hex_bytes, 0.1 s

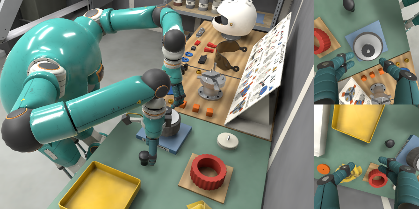R 12 593 520, 0 100 1, -1 -1 100, 55, tips 0 -37 145, 12 36 146, -12 36 146. L 73 612 792, 1 100 1, -58 -1 82, 58, tips 0 38 145, 12 -37 147, -12 -37 147. Base. Camera 800, 3 63 78, 100 -4 0

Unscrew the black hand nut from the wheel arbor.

8008008008008008008EB80080080080080080080080080081381181B7FF7FE8CE8AA800800800800800800800800800800800800
